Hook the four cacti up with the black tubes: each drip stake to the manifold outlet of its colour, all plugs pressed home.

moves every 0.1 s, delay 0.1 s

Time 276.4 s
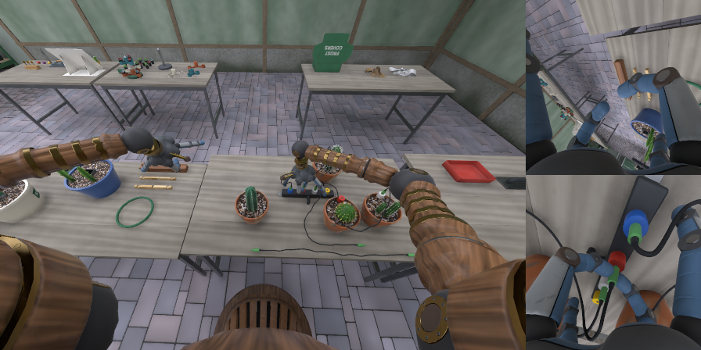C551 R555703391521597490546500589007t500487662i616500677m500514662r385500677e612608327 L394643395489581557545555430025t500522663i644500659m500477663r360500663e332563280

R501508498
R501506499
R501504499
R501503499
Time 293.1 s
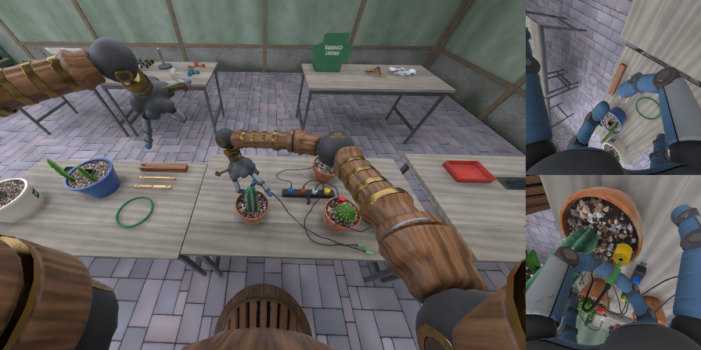C551 R484675372534591475559500581007t500486662i615500677m502514661r385500677e554589347 L410590397490581557588534467025t500522663i644500659m500477663r360500663e338542290

hold
hold
R500501499495500493500t500521481i501500500m498469470r499500500e473497498
R500501500492500488500t500522480m498468469e453493497
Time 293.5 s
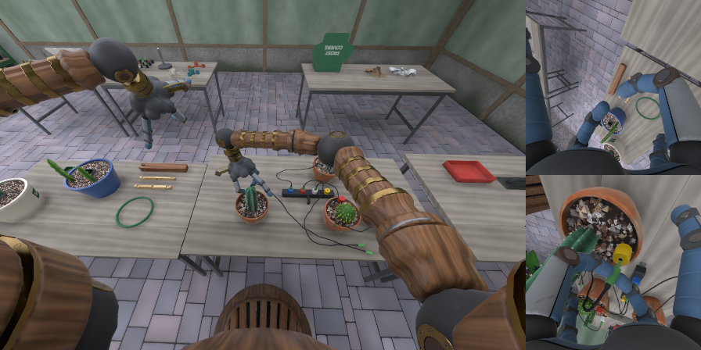C551 R484676372538589473559500581007t500487662i615500677m502514661r385500677e549589347 L410590397490581557588534467025t500522663i644500659m500477663r360500663e338542290

R498499500494500491500t500522479m498467468
hold
R502501498e493496500
R503502498e495494500
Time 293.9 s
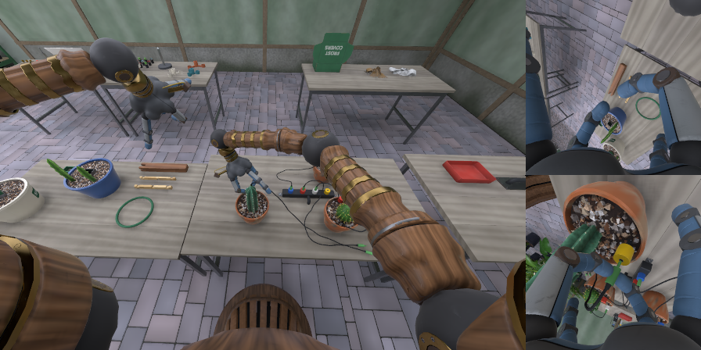C551 R484676372545584468559500581007t500486662i616500677m502513661r384500677e542586347 L410590397490581557588534467025t500522663i644500659m500477663r360500663e339542289

R502502498e493495500
R500502499e492497499
R499503500e492501498
R499502500e493502498
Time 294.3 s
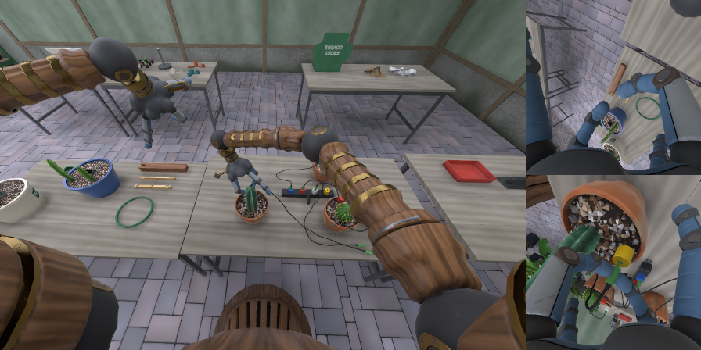C551 R484677372545584468559500581007t500487662i616500677m501514662r384500677e540585347 L410590397490581557588534467025t500522663i644500659m500477663r360500663e338542290

R500502499
Ri499500500m501467466
hold
hold
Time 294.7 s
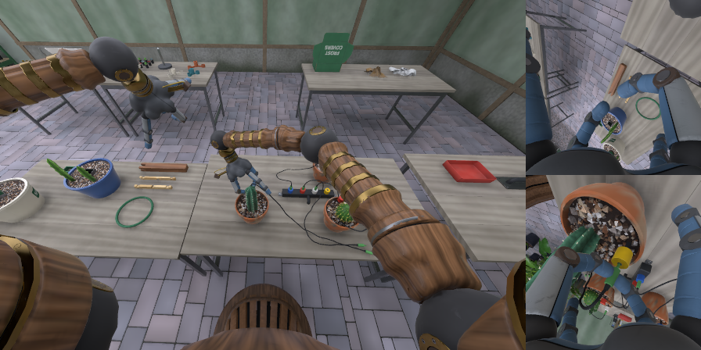C551 R484677372545584468559500581007t500487661i615500677m498514662r384500677e540584347 L410590398490581557588534467025t500522663i644500659m500477663r360500663e338542290

hold
Rt500521481m504466465
hold
hold
